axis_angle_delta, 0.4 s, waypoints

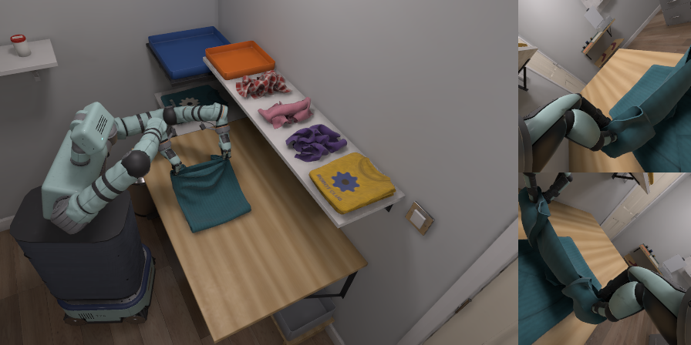R 441 63 198, -1 0 -100, 64 -77 0, 0, tips 13 28 105, 18 41 105, 3 38 105. L 646 150 199, -1 0 -100, -41 91 0, 0, tips 12 -27 104, 18 -38 104, 3 -39 106. Base. Camera 651 -1029 1330, 9 69 -72, 100 -6 7

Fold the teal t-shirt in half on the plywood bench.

right position: 0.7 -1.8 0.1; rotation: -0.28 -0.93 -0.23 0.1; gripper: 0.0; thumb: 0.3 3.0 -1.5; index: -0.3 -1.9 -1.1; middle: 0.1 -1.0 -0.6
left position: 0.8 -1.8 0.1; rotation: 0.11 -0.99 0.03 0.2; thumb: 0.4 -3.0 -1.3; index: -0.4 1.8 -1.0; middle: 0.2 1.1 -0.6
base: -0.8 1.7 0.0
